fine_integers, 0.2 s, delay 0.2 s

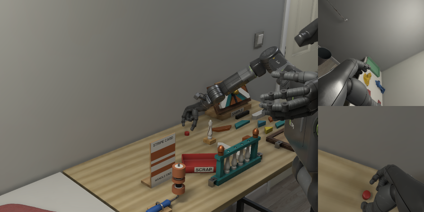R 383 -626 51, 27 20 -94, 60 -80 0, 31, tips 15 14 125, 15 77 126, 7 44 74, -10 40 66, -21 39 59. L 292 431 627, 90 -43 -9, -40 -90 18, 96, tips 15 12 123, 21 -106 124, 4 -106 125, -13 -107 122, -28 -104 102. Base. Camera 549 1321 942, -1 -93 -37, -100 1 0
38253,-62634,5080,-28390,-9382,-4971,3129,1470,1393,12474,1499,7653,12564,663,4392,7405,-983,4000,6629,-2110,3947,5947,29194,43086,62653,20426,-2619,17808,9600,1503,1198,12309,2111,-10565,12424,395,-10618,12530,-1256,-10690,12154,-2815,-10438,10222,0,0,0

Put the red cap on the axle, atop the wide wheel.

38556,-63060,1844,-28430,-9403,-5015,1986,1478,2144,12475,1506,6650,12565,664,4394,7416,-985,4002,6600,-2174,3952,5893,29214,43035,62662,20419,-2607,17803,9600,1502,1195,12310,2112,-10562,12425,395,-10616,12531,-1257,-10691,12154,-2816,-10436,10223,-2,-7,-1
